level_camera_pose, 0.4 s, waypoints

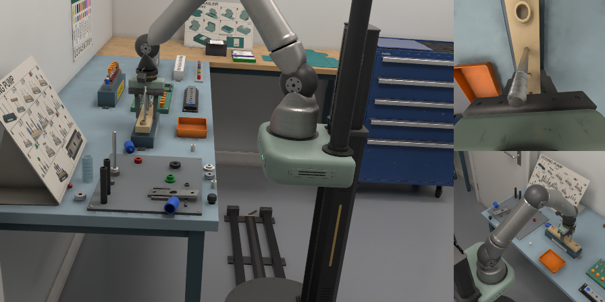R -224 539 1623, 0 100 0, -100 0 -5, 44. Base. Camera 598, 3 37 93, 100 -7 0
R444635656500600500400500495044 B500500500

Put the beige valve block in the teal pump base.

R444637656500600500400500495059
